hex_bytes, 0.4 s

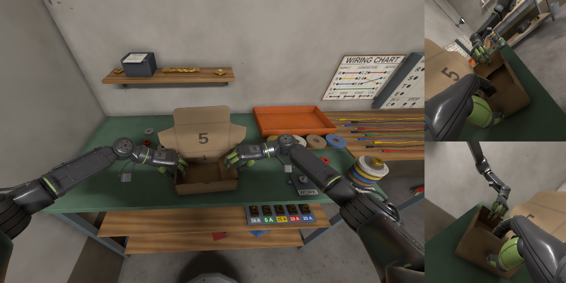R 83 535 399, -55 84 -5, -83 -55 -5, 29, tips 15 25 123, 23 69 125, 6 70 124, -10 41 63, -22 40 57. L -138 545 377, 28 96 5, -95 29 -12, 26, tips 15 -26 124, 24 -67 125, 6 -67 125, -10 -40 66, -22 -39 60. Base. Camera 594, 0 69 72, 100 0 0

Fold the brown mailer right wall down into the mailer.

8017748828BE7EB800CA47F58248068047CC7F98007C48008007FF7F280B8007F48058037FC800800800BA4800800800800800800800800800800800800800800800800800800
